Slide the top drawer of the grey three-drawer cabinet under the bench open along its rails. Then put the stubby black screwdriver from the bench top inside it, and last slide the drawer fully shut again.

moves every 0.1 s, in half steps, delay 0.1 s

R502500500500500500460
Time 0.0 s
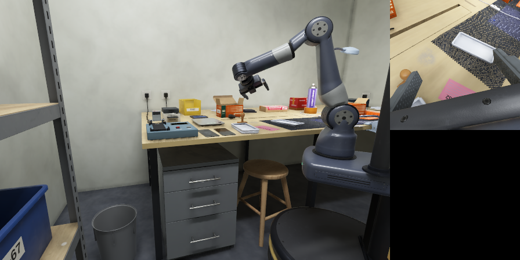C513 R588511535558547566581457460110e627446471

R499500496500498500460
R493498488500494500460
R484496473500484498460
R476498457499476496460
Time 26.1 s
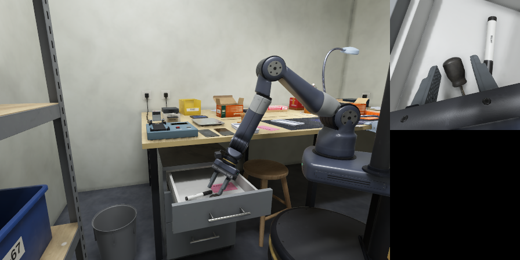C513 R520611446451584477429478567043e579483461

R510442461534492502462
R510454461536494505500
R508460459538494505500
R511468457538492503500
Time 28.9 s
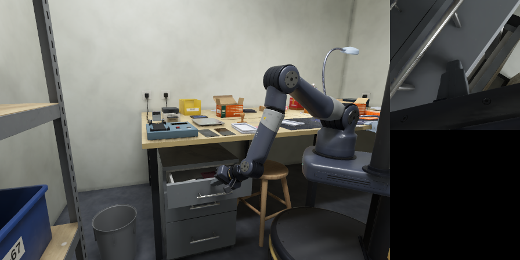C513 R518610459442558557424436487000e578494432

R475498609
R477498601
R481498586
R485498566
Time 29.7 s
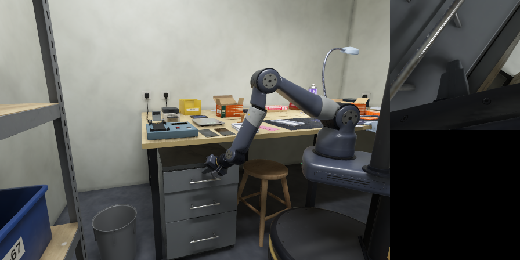C513 R510610490442558558424436488000e572495457

hold
R500498502
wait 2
R503494495
R506488485500500502540
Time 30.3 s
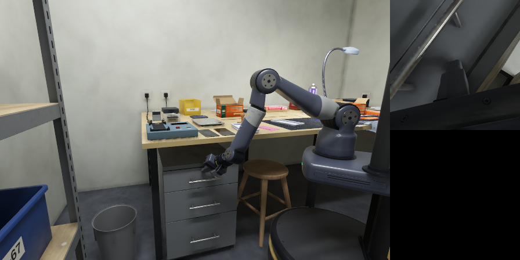C513 R510610491442558558424436488000e572495458

R511482466500500502540
R515476450500500500540
R518470435500500500540
R521466425500500500540
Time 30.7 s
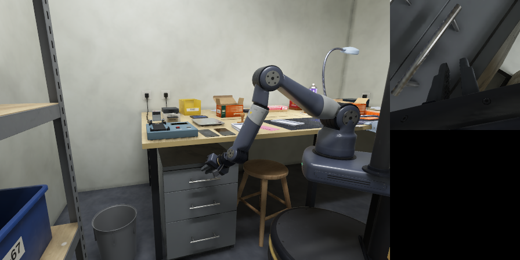C513 R511607484442557558424436488022e574492453

R519466431500500500540
R517472442500500500540
R512482460500500500540
R508488475500500500540
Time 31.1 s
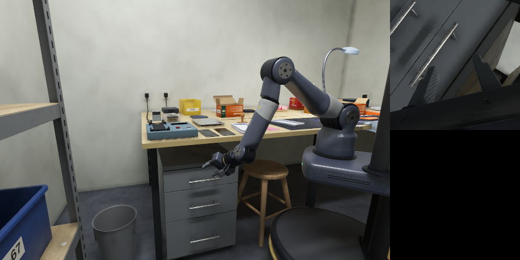C513 R515600469442557558424436488058e579486442

R504494491500500500540
R502498499500500500534
hold
hold
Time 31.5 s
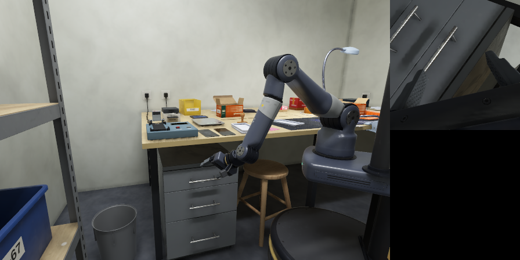C513 R516599466442557558424436488094e580485440

R500498500
hold
hold
hold
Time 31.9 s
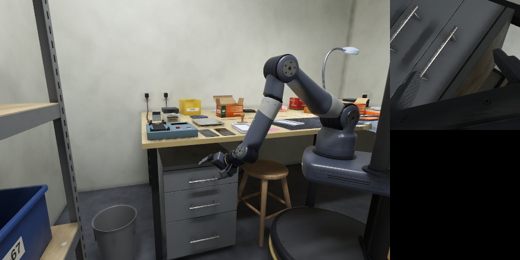C513 R516599466442557558424436488110e580485440

hold
hold
hold
hold
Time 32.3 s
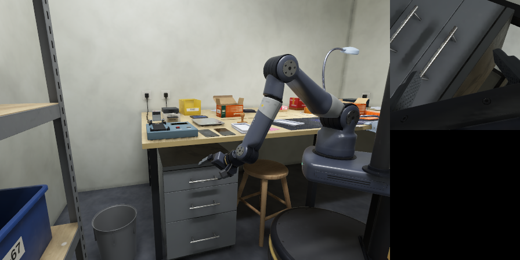C513 R516599466442557558424436488110e580485440

hold
hold
hold
hold
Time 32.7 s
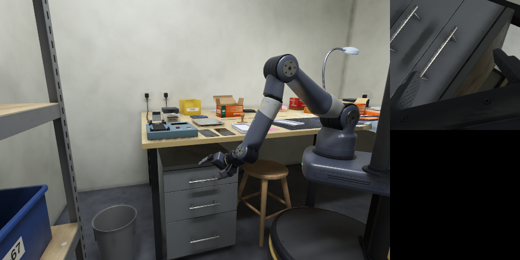C513 R516599466442557558424436488110e580485440

done
